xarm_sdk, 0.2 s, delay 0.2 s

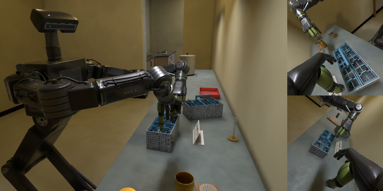R 568 -77 213, 0 1 -100, 17 99 1, 77, tips 15 0 125, 24 93 126, 6 93 126, -10 40 66, -21 39 59. L 570 209 174, -1 1 -100, 5 100 1, 78, tips 15 0 124, 24 -93 126, 6 -93 125, -10 -41 64, -22 -39 57. Base. Camera 684 -760 530, -27 92 -29, 96 28 -3
right.set_servo_cartesian([568.1, -76.8, 212.8, 179.3, 0.2, 170.1])
right.set_gripper_position(686)
right.move_thumb(14.9, 0.5, 124.5)
right.move_index(23.7, 92.8, 125.5)
right.move_middle(6.3, 93.0, 125.5)
right.move_ring(-9.9, 39.8, 66.0)
right.move_little(-21.0, 39.4, 59.2)
left.set_servo_cartesian([570.1, 208.9, 173.7, 179.5, -0.3, 176.9])
left.set_gripper_position(691)
left.move_thumb(14.9, 0.0, 124.2)
left.move_index(23.8, -93.3, 125.8)
left.move_middle(6.1, -92.7, 125.3)
left.move_ring(-9.6, -40.8, 63.8)
left.move_little(-21.7, -39.4, 57.4)
base.move(0.0, 0.0, 0.0)

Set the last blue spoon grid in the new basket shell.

right.set_servo_cartesian([568.0, -76.9, 212.7, 179.3, 0.2, 170.1])
right.set_gripper_position(687)
right.move_middle(6.2, 93.9, 125.4)
right.move_ring(-10.0, 39.7, 65.9)
right.move_little(-20.7, 39.3, 59.2)
left.set_servo_cartesian([570.5, 270.3, 190.4, 180.0, -0.6, 181.6])
left.set_gripper_position(684)
left.move_thumb(14.8, -0.3, 124.3)
left.move_index(23.7, -93.5, 125.7)
left.move_middle(6.1, -92.8, 125.3)
left.move_ring(-9.6, -40.8, 65.8)
left.move_little(-20.7, -39.4, 59.2)
